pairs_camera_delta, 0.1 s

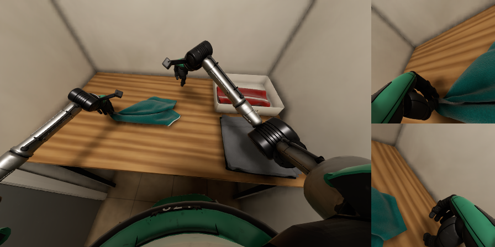R -26 -208 595, -8 47 88, -38 -83 41, 33, tips 15 23 124, 21 70 125, 4 71 125, -12 71 122, -28 73 109. L -374 -57 624, -5 54 84, 43 77 -47, 0, tips 15 -46 122, 21 -58 126, 5 -55 125, -13 -50 121, -28 -52 109. Base. Head -7 49. Camera 527, 1 -59 -81

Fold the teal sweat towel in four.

R: position x=-8 y=+24 z=+1 rotation rx=-1.3 ry=+2.6 rz=+2.8 grip=+3 thumb thumb_x=+0 thumb_y=-1 thumb_z=+0 index index_x=+0 index_y=+1 index_z=+0 middle middle_x=+0 middle_y=+2 middle_z=+0 ring ring_x=+0 ring_y=+1 ring_z=+0 little little_x=+0 little_y=+1 little_z=+0 | L: position x=+0 y=+0 z=+0 grip=+1 thumb thumb_x=+5 thumb_y=-32 thumb_z=-20 index index_x=-2 index_y=+25 index_z=-12 middle middle_x=+1 middle_y=+11 middle_z=-5 ring ring_x=+0 ring_y=+0 ring_z=+0 little little_x=+0 little_y=+0 little_z=+0 | base forward=+0 left=+0 turn_left=+0.0
